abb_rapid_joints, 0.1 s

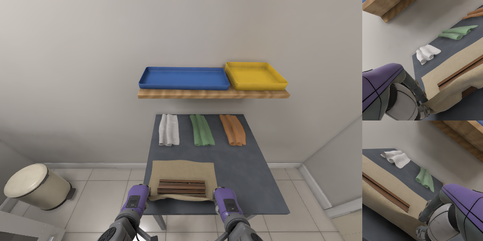R joints -12 31 -32 129 -33 -54 57, 288 -132 54, 24 0 -97, 97 0 24, 0, tips 16 45 122, 21 56 125, 4 55 124, -12 52 122. L joints -6 35 -38 128 -33 -58 62, 298 129 53, 24 0 -97, -97 0 -24, 0, tips 16 -44 122, 21 -57 125, 4 -55 124, -13 -52 122. Torso joints 496. Base. Head 0 45. Camera 131 0 632, 71 0 -70, 0 -100 0
T_ROB_R: MoveAbsJ [-12.2,30.8,-31.8,129.3,-33.4,-53.6,56.6], vmax, fine, tool0;
T_ROB_R: g_MoveTo 0.0;
T_ROB_R: Set_thumb [15.5,44.6,122.2];
T_ROB_R: Set_index [21.1,56.5,125.3];
T_ROB_R: Set_middle [3.9,54.9,123.9];
T_ROB_R: Set_ring [-12.4,52.1,122.0];
T_ROB_L: MoveAbsJ [-6.0,34.8,-37.8,128.4,-33.0,-58.0,62.0], vmax, fine, tool0;
T_ROB_L: g_MoveTo 0.0;
T_ROB_L: Set_thumb [15.9,-43.8,122.2];
T_ROB_L: Set_index [21.0,-57.0,125.1];
T_ROB_L: Set_middle [4.1,-55.3,124.0];
T_ROB_L: Set_ring [-12.7,-52.1,121.9];
Set_torso [495.5];
Set_base [0.0,0.0,0.0];
Set_head [0.0,44.7];

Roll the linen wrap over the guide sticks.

T_ROB_R: MoveAbsJ [-14.6,30.4,-31.8,128.2,-36.9,-51.2,59.0], vmax, fine, tool0;
T_ROB_R: Set_thumb [16.7,51.8,119.8];
T_ROB_R: Set_index [20.5,49.4,122.9];
T_ROB_R: Set_middle [4.0,53.6,123.3];
T_ROB_R: Set_ring [-12.4,52.0,122.0];
T_ROB_L: MoveAbsJ [-7.9,34.5,-38.0,127.4,-36.0,-56.3,63.9], vmax, fine, tool0;
T_ROB_L: Set_thumb [16.7,-51.7,119.2];
T_ROB_L: Set_index [20.5,-50.4,122.8];
T_ROB_L: Set_middle [4.2,-54.2,123.3];
T_ROB_L: Set_ring [-12.7,-52.0,122.0];
Set_base [-0.2,0.0,0.0];
